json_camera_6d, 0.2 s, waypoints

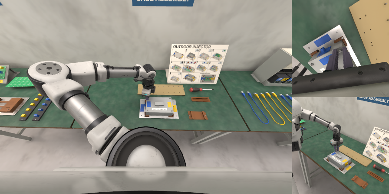R 13 2 680, 0 58 82, 29 -78 55, 14. Base. Head 0 55. Camera 630, 0 -57 -82
{"arm": {"position": [0.013, 0.002, 0.680], "rotation": [-0.957, -0.238, 0.168, 0.291, -0.782, 0.551], "gripper": 0.014}, "base": [0.000, 0.000, 0.000], "head": [0.001, 0.960]}

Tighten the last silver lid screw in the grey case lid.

{"arm": {"position": [0.013, 0.001, 0.680], "rotation": [-0.954, -0.244, 0.171, 0.298, -0.780, 0.550], "gripper": 0.008}, "base": [0.000, 0.000, 0.000], "head": [-0.015, 0.951]}
